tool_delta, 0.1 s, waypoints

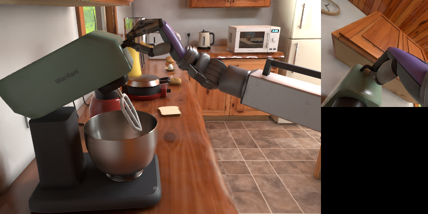R -71 63 623, -99 8 -7, -8 -100 0, 1, tips 15 37 121, 18 53 120, 5 54 121, -12 55 119, -27 55 107. Camera 477, 0 36 93, 100 1 0

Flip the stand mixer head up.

R500526516500500500499t505533481i501486494m500496498r500498499l500500500
